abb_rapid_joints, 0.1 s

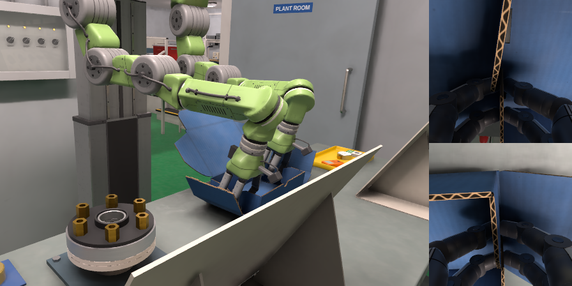R joints -9 26 50 13 136 129 -126, 555 -108 907, -26 0 -97, -1 -100 0, 0, tips 18 -8 144, 18 4 143, -18 8 143, -18 -4 141. L joints -9 10 59 24 128 141 -134, 514 119 910, -26 0 -96, 2 -100 0, 0, tips 18 8 144, 18 -6 144, -18 -5 143, -18 8 144. Torso joints 771. Base. Camera 999 -721 1269, -62 74 -27, 76 65 5
T_ROB_R: MoveAbsJ [-9.3,25.5,49.7,12.6,136.4,128.6,-126.2], vmax, fine, tool0;
T_ROB_R: g_MoveTo 0.0;
T_ROB_R: Set_thumb [17.6,-8.1,143.6];
T_ROB_R: Set_index [18.4,4.4,142.6];
T_ROB_R: Set_middle [-18.4,7.6,142.7];
T_ROB_R: Set_ring [-18.4,-4.5,141.4];
T_ROB_L: MoveAbsJ [-8.9,10.3,59.3,24.4,128.2,140.7,-133.6], vmax, fine, tool0;
T_ROB_L: g_MoveTo 0.0;
T_ROB_L: Set_thumb [18.3,7.6,144.2];
T_ROB_L: Set_index [18.4,-6.2,144.2];
T_ROB_L: Set_middle [-18.4,-5.0,143.0];
T_ROB_L: Set_ring [-18.4,8.2,144.3];
Set_torso [770.5];
Set_base [0.0,0.0,0.0];

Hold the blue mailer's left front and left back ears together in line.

T_ROB_R: MoveAbsJ [-9.2,27.8,45.1,12.2,137.7,126.7,-125.3], vmax, fine, tool0;
T_ROB_R: Set_thumb [18.2,9.6,134.0];
T_ROB_R: Set_index [18.4,-21.4,126.4];
T_ROB_R: Set_middle [-18.4,-21.2,126.1];
T_ROB_R: Set_ring [-18.4,22.7,125.2];
T_ROB_L: MoveAbsJ [-8.9,10.6,59.0,24.5,128.3,140.4,-133.5], vmax, fine, tool0;
T_ROB_L: g_MoveTo 0.5;
T_ROB_L: Set_thumb [18.3,7.6,143.2];
T_ROB_L: Set_index [18.4,-6.2,143.2];
T_ROB_L: Set_middle [-18.4,-4.0,143.0];
T_ROB_L: Set_ring [-18.4,7.1,144.3];
Set_torso [769.5];
Set_base [0.0,-0.1,0.0];
